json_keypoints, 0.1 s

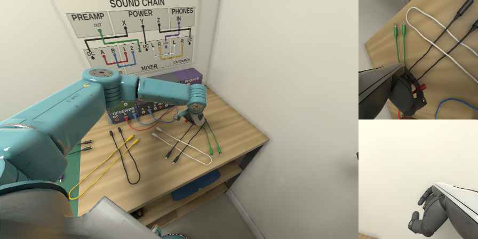R 524 -275 241, 67 47 -58, 71 -63 31, 11, tips 18 29 106, 18 65 107, 6 44 74. L 582 221 52, 36 69 -63, -21 71 67, 0, tips 18 -35 106, 19 -56 108, 7 -45 63. Base. Head 28 45. Camera 153 38 512, 62 33 -71, 47 -88 0
{"right": {"points": [444.3, -331.9, 310.5, 513.3, -265.8, 236.4, 535.2, -285.2, 245.9], "thumb": [17.5, 28.7, 106.0], "index": [17.5, 65.4, 107.4], "middle": [6.3, 43.5, 74.3]}, "left": {"points": [538.4, 137.7, 127.1, 579.7, 228.0, 58.9, 583.9, 213.4, 45.2], "thumb": [18.1, -35.2, 106.0], "index": [18.5, -56.0, 107.6], "middle": [6.7, -45.0, 62.9]}, "base": [0.0, 0.0, 0.000], "head": [0.490, 0.785]}

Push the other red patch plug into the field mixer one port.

{"right": {"points": [444.2, -331.9, 310.5, 513.1, -265.6, 236.3, 535.4, -285.4, 246.0], "thumb": [17.5, 28.5, 106.1], "index": [17.5, 65.5, 107.3], "middle": [6.2, 43.4, 74.7]}, "left": {"points": [522.7, 155.0, 120.1, 573.7, 245.8, 59.5, 574.7, 232.9, 44.3], "thumb": [19.9, -48.6, 98.4], "index": [21.6, -44.0, 99.6], "middle": [6.7, -45.1, 62.9]}, "head": [0.488, 0.786]}
